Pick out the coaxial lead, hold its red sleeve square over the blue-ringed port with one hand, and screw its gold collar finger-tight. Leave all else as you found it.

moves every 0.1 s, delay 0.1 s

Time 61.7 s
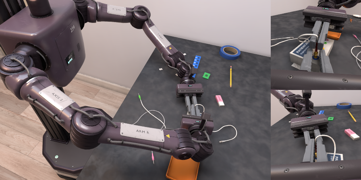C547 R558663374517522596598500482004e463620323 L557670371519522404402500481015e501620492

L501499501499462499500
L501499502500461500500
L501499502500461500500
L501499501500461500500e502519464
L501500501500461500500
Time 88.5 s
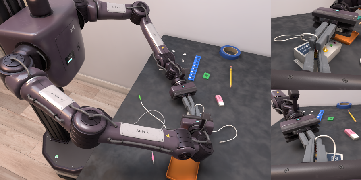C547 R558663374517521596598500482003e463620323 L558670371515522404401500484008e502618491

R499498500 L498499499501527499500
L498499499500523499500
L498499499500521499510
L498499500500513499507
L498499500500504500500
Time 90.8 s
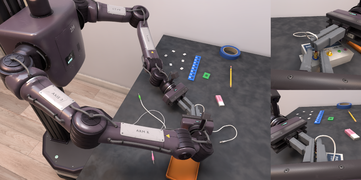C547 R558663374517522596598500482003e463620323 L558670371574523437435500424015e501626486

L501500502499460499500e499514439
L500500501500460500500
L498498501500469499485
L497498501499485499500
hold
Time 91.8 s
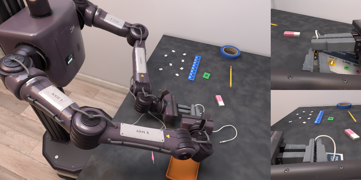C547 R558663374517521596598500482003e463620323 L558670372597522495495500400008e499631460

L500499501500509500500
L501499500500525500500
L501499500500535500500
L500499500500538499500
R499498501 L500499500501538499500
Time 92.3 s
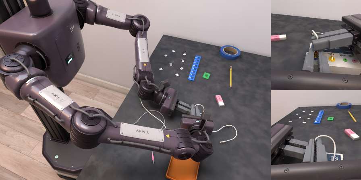C547 R558663374517522596598500482003e463620323 L558670371584522450449499414008e502625482

L499499499501537500500
L499499499501538500500
L498499499500538499500
R499498500 L497499500500537499500
L497499500501536500500
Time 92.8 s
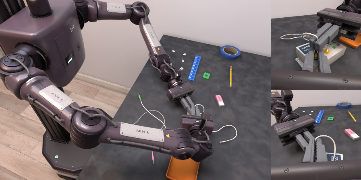C547 R558663374517521596598500482003e463620323 L558670371528522406404500471009e501618493

L497499501501533500500
L498499501500527499500
L498499501500523499500
L498499501501520499510
L498499501500513499507
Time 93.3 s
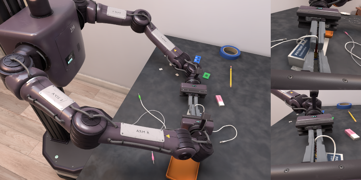C547 R558663374517521596598500482003e463620323 L557670371477523405403500523008e502624474

hold
L498499501500500500500
hold
L499498501
hold
hold
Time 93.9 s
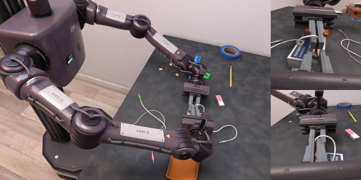C547 R558663374517521596598500482003e463620323 L557670371474522406404500527015e502625471

hold
hold
R499498500500500499510
hold
hold
R499498500500501500500
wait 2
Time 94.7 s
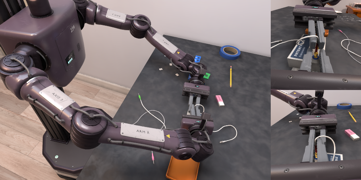C547 R558662374518521596598499482013e463620323 L557670371474522406404500527015e502625471

R497501500 L498499502
R497500497 L499498504
R496498492 L501497509
R495496486499500500500 L502495515501500499500
R495493481496500501500 L503493520504500499500
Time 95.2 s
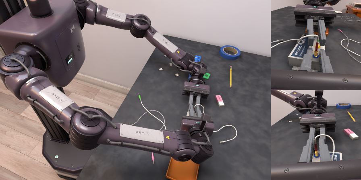C547 R557662370518522596598500482013e462620321 L558669375474523406404501527015e502624474

R494488477491500502500 L504489525508500498500
R494484474488500502500 L505485527511500497500
R493483473486500502500 L505482528513500496500
R494485477487500502500 L504484525512500497500
R496489484491500502500 L503488518509501498500
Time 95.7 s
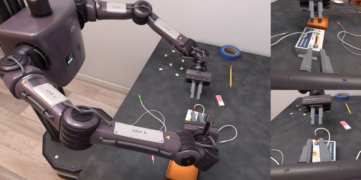C547 R555656357517540590598500482013e459605316 L562662387476541412404501526015e504606484

R497494491494500501500 L501494510505501499500
hold
L499499501
hold
hold
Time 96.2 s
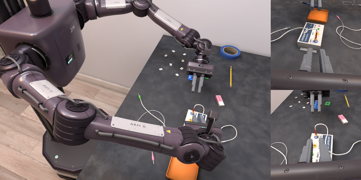C547 R554654354516547587598500482013e459602316 L563660391476547415404500527015e504604484

hold
hold
L498499500
hold
hold
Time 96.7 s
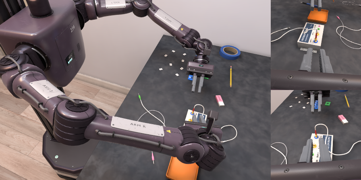C547 R554654354516547587598500482013e459602316 L563660391476546415404500527015e504604484

hold
hold
hold
hold
hold
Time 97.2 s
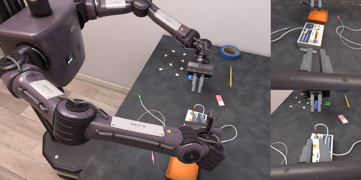C547 R554654354516547587598500482013e459602316 L563660391476546415404500527015e504604484

done
